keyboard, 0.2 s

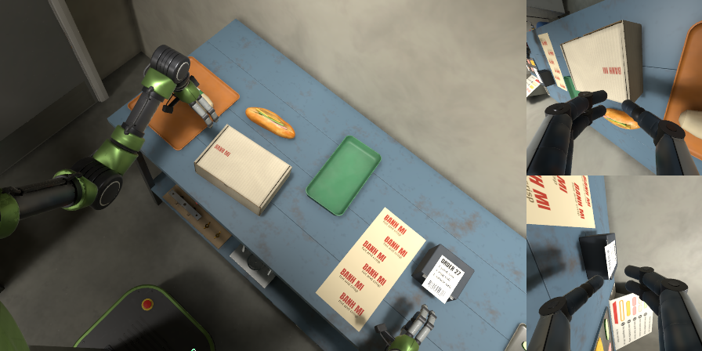R 515 1116 95, 65 17 74, 11 -98 13, 29, tips 0 -23 145, 12 23 147, -12 23 147. L -75 1061 634, 54 78 -30, -50 59 64, 20, tips 0 19 146, 12 -18 146, -12 -18 146. Base. Camera 2071, 7 92 40, 100 -8 0

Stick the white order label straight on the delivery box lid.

R> d19 f14 w19 q1 x3
